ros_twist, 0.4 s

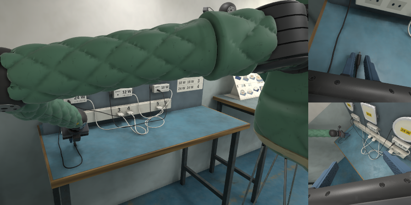R 707 -101 523, 29 70 -66, 85 -50 -17, 110. L 804 540 35, 66 -5 -75, -7 -100 0, 22. Camera -199 709 527, 81 -50 -30, -52 -86 3

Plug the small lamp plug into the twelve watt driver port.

right_twist: {linear: {x: -0.004, y: -0.001, z: 0.002}, angular: {x: 0.00, y: 0.00, z: 0.00}}
right_gripper: {position: 0.110}
left_twist: {linear: {x: 0.001, y: -0.002, z: -0.035}, angular: {x: 0.00, y: 0.00, z: 0.00}}
left_gripper: {position: 0.022}
